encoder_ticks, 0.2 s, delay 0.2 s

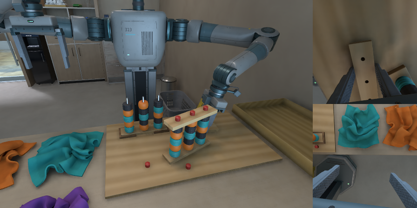R joints 104 68 -77 126 -70 107 -118, 434 -357 313, 0 0 -100, 0 -100 0, 128. L joints 87 60 -108 119 -96 63 -28, 501 275 29, 1 -21 -98, 100 5 0, 49. Torso joints 692. Base. Camera 1102 -14 495, -87 10 -48, 11 99 2
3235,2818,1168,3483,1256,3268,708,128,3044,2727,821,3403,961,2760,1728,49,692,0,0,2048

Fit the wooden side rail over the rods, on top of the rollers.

3235,2819,1168,3484,1255,3268,708,128,3104,2745,855,3434,1024,2823,1731,39,693,0,0,2048
